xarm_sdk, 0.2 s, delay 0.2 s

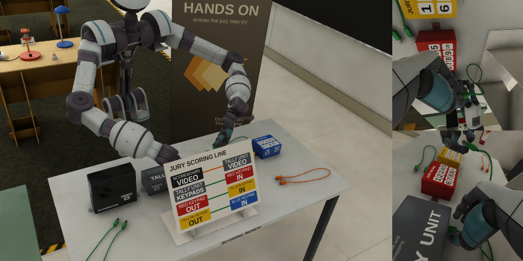R 757 -155 75, -19 7 -98, 36 93 -1, 31, tips 21 32 153, 30 84 154, 6 84 154. L 756 31 190, 33 -95 1, 15 6 99, 0, tips 23 -44 153, 24 -73 155, 9 -55 81. Base. Camera 1719 -979 1268, -60 55 -58, 64 77 6
right.set_servo_cartesian([756.8, -155.1, 74.6, -179.6, -11.4, 158.8])
right.set_gripper_position(225)
right.move_thumb(21.2, 32.0, 153.1)
right.move_index(29.9, 83.9, 154.4)
right.move_middle(6.1, 83.8, 154.4)
left.set_servo_cartesian([756.1, 31.2, 190.4, 89.6, 9.2, 18.9])
left.set_gripper_position(0)
left.move_thumb(22.5, -44.0, 153.4)
left.move_index(23.9, -73.3, 155.0)
left.move_middle(8.7, -55.0, 80.6)
base.move(0.0, 0.0, 0.0)

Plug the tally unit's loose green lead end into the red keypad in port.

right.set_servo_cartesian([781.8, -99.7, 147.5, -177.4, -13.3, 160.2])
right.set_gripper_position(218)
right.move_thumb(21.0, 32.1, 152.9)
right.move_index(29.9, 83.4, 154.5)
right.move_middle(6.0, 84.3, 154.7)
left.set_servo_cartesian([755.9, 31.5, 188.9, 89.6, 9.2, 18.9])
left.move_thumb(23.0, -49.3, 152.1)
left.move_index(24.4, -68.4, 153.6)
left.move_middle(8.7, -55.0, 80.8)
